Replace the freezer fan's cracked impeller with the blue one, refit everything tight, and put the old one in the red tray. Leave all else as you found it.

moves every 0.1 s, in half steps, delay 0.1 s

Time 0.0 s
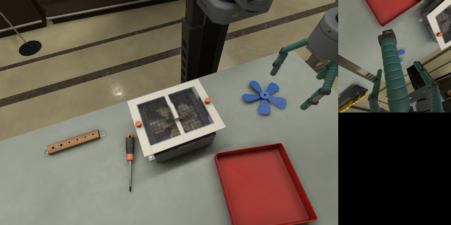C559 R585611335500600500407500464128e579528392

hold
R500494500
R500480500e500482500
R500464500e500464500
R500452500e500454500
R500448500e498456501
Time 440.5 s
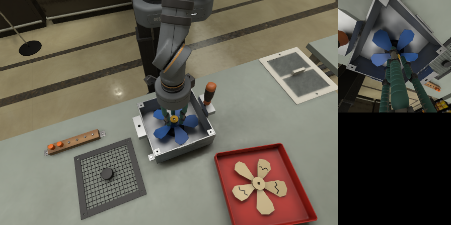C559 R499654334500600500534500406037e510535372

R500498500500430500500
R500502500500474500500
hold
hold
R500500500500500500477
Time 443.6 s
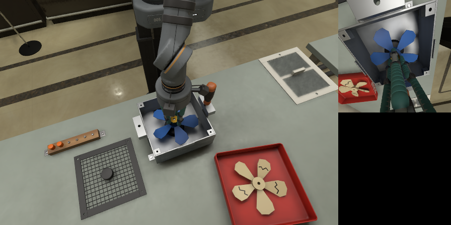C559 R499654334499600500437500578027e511538374

hold
hold
R500500503501504499513
hold
hold
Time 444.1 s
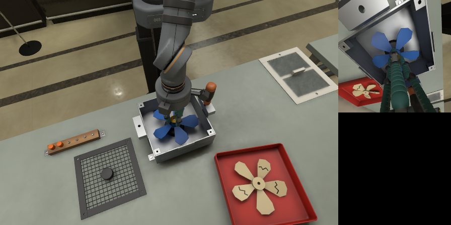C559 R499654334500600500442500582030e511538374

hold
R499498501
hold
hold
hold
R500488500500500500520
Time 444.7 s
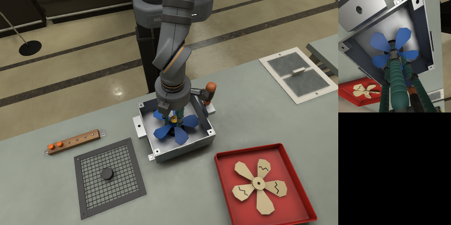C559 R499654334500600500443500582040e511538374

R500470500
R499444499500496500500
R493424496500490500500e503458523
R476420482500474500500e495466517
R457430467500452500500
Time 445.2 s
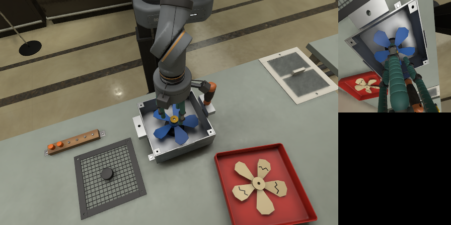C559 R498640334500600499438500579060e511530379

R432454449501426501500
R415478433503406500500
R405494426501396499500
R404500427500392500500
R404500430499390501500
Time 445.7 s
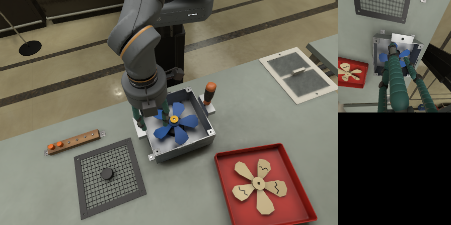C559 R478632318500600501401500513060e498532364

R405502429497392500500
R404508427499392499500
R405516429499396499500e422544442
R412534435497404500500e425554445
R425554445497414500500e431560451
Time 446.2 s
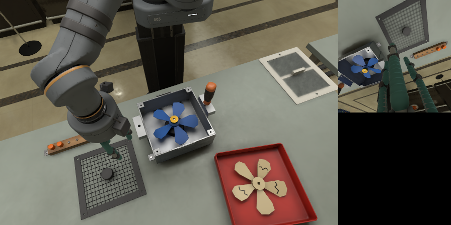C559 R450635298501600501441501419060e477543347

R441572455497430500500e442568459
R455582466497450500500
R474570478496468502500
R487546488496482502500
R497522494
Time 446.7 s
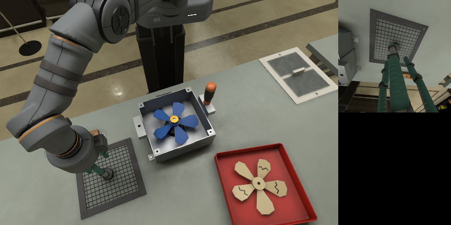C559 R440653290500600501480501402060e466558339

hold
hold
hold
hold
R500510500
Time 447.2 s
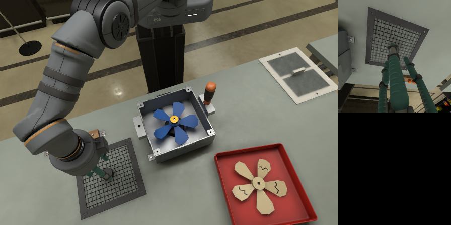C559 R440654290500600500480500402060e466559339

R500522500
R500536500
R499546499
R499550499
R499546501
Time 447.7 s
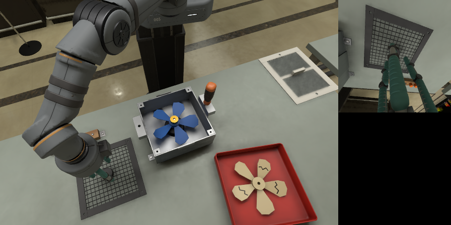C559 R440662290500600500480500402060e465565337

R500534500
R501520499
hold
R500502500
hold
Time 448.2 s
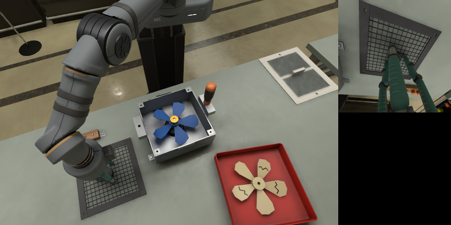C559 R440668290500600500480500402060e465569337

hold
R500500500500500500470
hold
hold
hold
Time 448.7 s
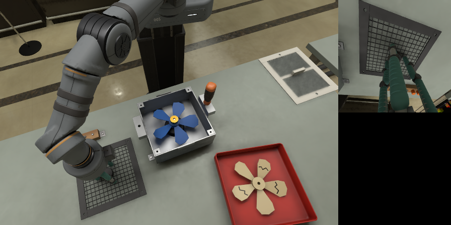C559 R440668290500600500480500402048e465569337

hold
hold
hold
hold
hold
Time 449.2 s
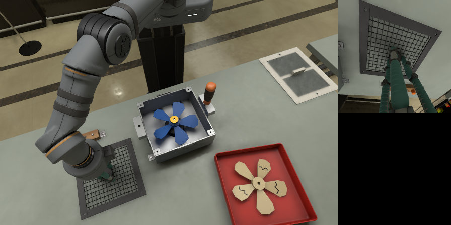C559 R440668290500600500480500402038e465569337

hold
R500494500
R500486500
R500470500
R501452501
R501428501
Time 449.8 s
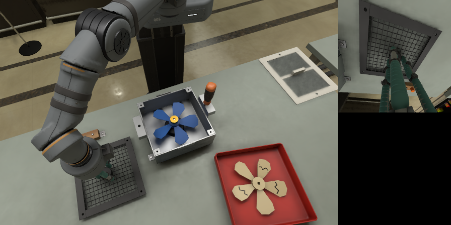C559 R440663290500600499480499402038e465564338

R503410503e510444512
R506396506
R513390510
R525396521
R540408533
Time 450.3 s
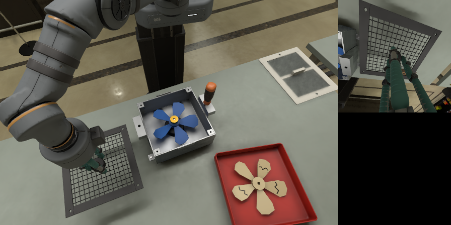C559 R443636292500600499480499402038e470545343

R559424548
R573436559
R581446566
R585454570e574446562
R586458572
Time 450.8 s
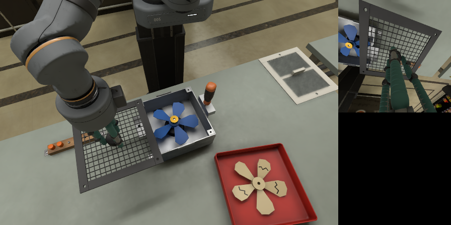C559 R461620307500600498480498402038e487527358

R586458572
R587460572
R585466570
R576488562
R565516551
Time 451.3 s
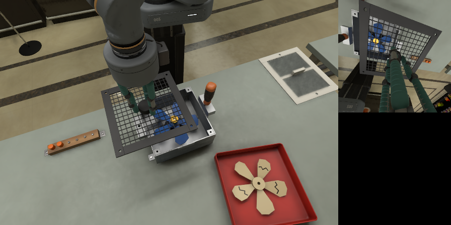C559 R484611325500600499480498402038e504514377

R548550537504500498500
R530576523
R513586512
R504578504500500500500
R501558501
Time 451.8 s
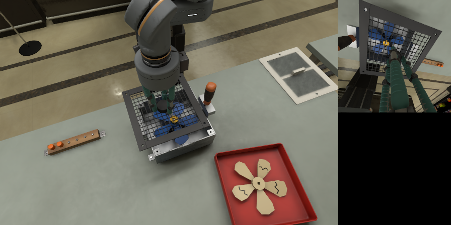C559 R491630331500600501480501402038e507519374

R500536500
R500516500
hold
hold
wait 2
R506500503
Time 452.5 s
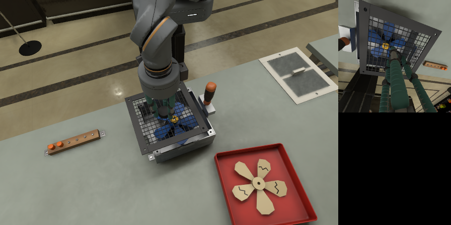C559 R491635331500600500480500402038e506521372

R514500505
R526504511e517504511
R533506512
R530512512
R523516508497500500500
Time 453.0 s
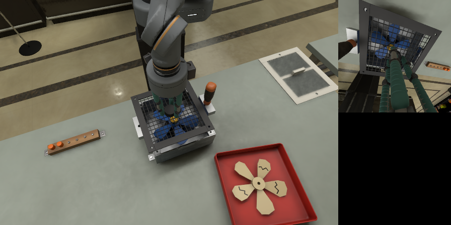C559 R497636334500600500480500402038e510522375

R513522504
R506522503
R501518501
R499510499
R500504500
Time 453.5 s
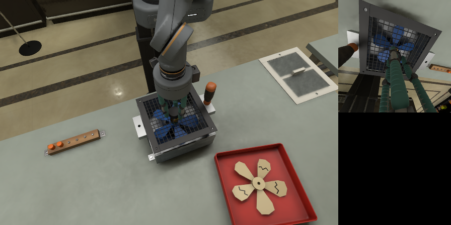C559 R499641334500600499480499402038e511524373

hold
hold
hold
R499506499
R497514500
R500518500
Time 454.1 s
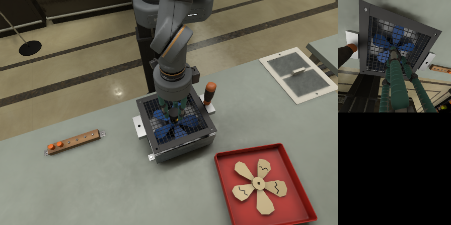C559 R499643334500600499480499402038e510525372

R500514500
R500508500
hold
hold
hold
R500502500
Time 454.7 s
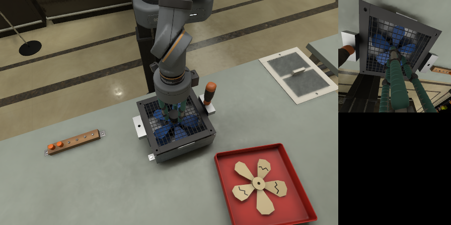C559 R499645334500600499480499402038e510527371

R500506500503500500500
R500508500
R500508500
hold
hold
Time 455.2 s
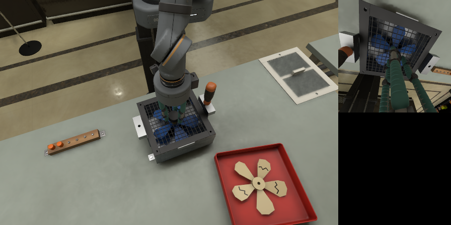C559 R499647334500600500480500402038e510528370

R501500501
hold
hold
R499500501500502500522
hold
R500500500500500500500
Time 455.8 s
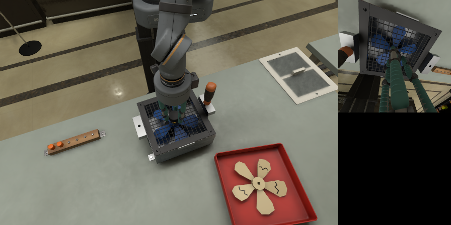C559 R499647334500600500479500402046e510528370

hold
hold
hold
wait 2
R500486500500500500460
R500468500
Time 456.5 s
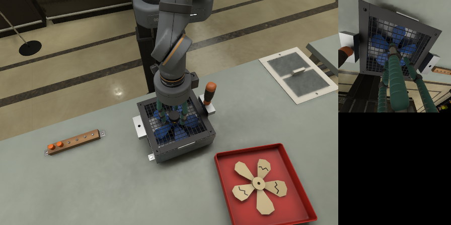C559 R499647334500600500480500402060e510527371

R500436500
R500408500
R500388500
R497382500
R489390500501504499500
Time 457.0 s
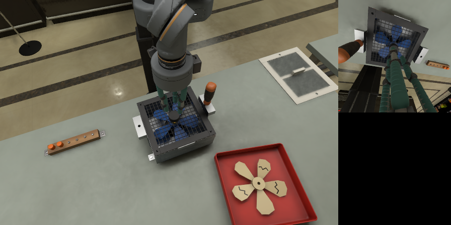C559 R499625334500600499480499402026e512514381

R474408498501510499500
R445450494503520500500
R418492491503532500500e461512482
R395524488501540499500
R387540488500542500500
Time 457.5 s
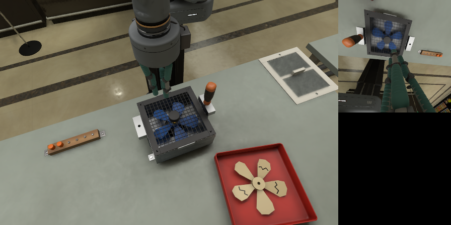C559 R486611333500600500462500407020e505513381

R381546489500544500500
R381548489500544500500
R382548487499544501500
R384548488499542501500
R388550490499542501500
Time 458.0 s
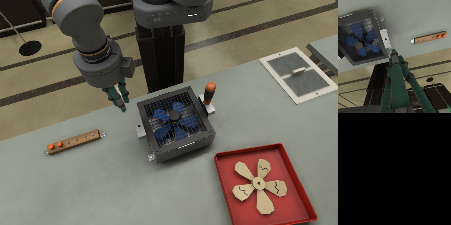C559 R454623330501600501429501430020e483523370

R391558490499540501500
R399570490500538503500e426562471
R411582489500534503500e430570472
R429590490497526503500e441576477
R443590493497520503500e453572483
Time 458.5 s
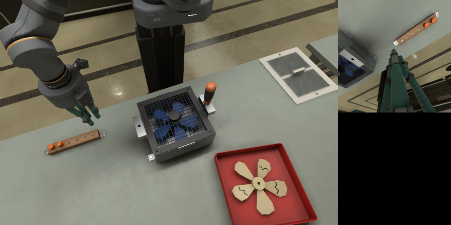C559 R427642328501600501409502459020e462540361

R466572495497514503500e469552487
R484552496
R496524496499502501500
hold
R500500500499500501500
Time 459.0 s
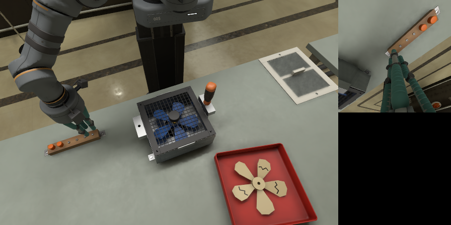C559 R421656327501600501406501467020e457549359

hold
hold
hold
R500504500
R500512500
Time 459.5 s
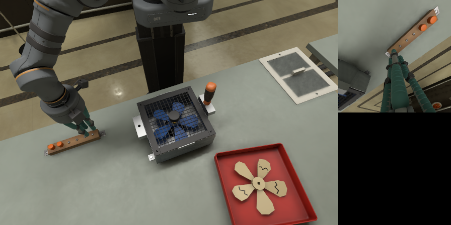C559 R421657327500600500406500467020e457549359

R500522500
R500530500
R499532501
R499530501
R500522500
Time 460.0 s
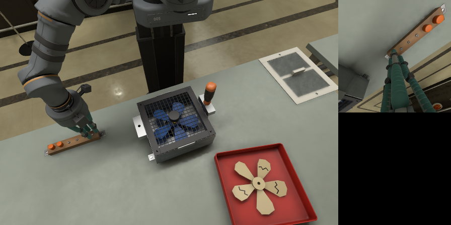C559 R420663327500600500406500467020e456554358

R501514501
hold
R500504500
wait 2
R500504500500500500490
R500504500500500500490
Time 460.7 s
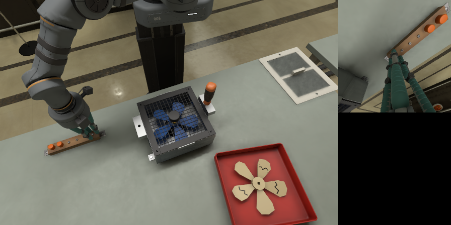C559 R421665327500600500406500467020e456554358

R500504500500500500490
R500504500500498500488
hold
R500502500500500500500
hold
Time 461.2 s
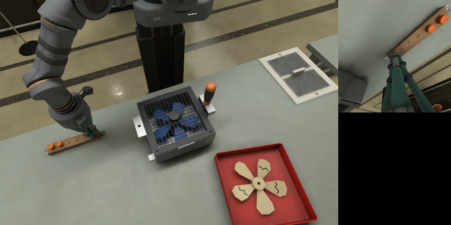C559 R421665327500600500406500466008e456555358

R500502500500500500497
hold
hold
R500496500
R500490500
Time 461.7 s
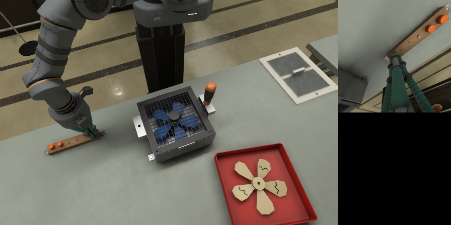C559 R421665327500600500406500466008e456554358

R500476500
R503460500
R513440495
R525426491
R549424480
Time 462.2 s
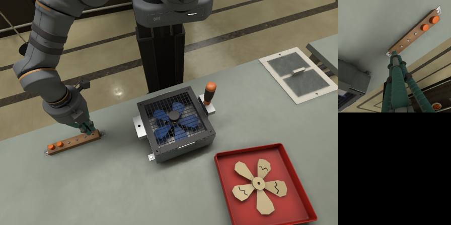C559 R423652326500600500406500466008e460545360

R572428474
R588436468e569462500
R595444464
R598452464
R600456462
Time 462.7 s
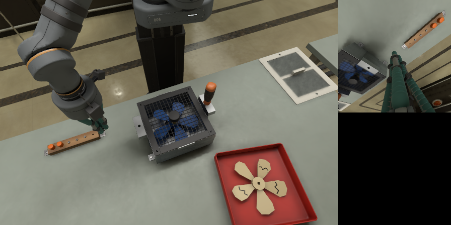C559 R446636318499600500406499466008e478534360

R602468462
R605478462
R608490459
R605502459
R590520467
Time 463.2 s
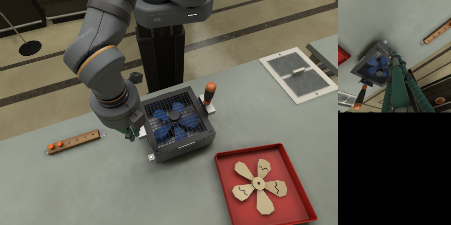C559 R474631307499600500406500466008e495532357

R569534474
R541538484
R520532491e511524494
R506518497
hold
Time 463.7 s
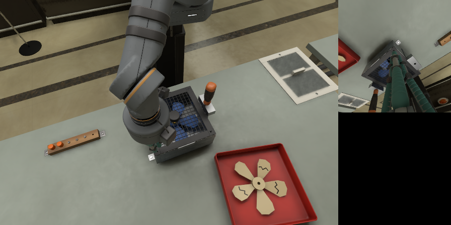C559 R485639303500600500406500466008e500538353

R499500501
hold
hold
hold
R500506500
R500512500
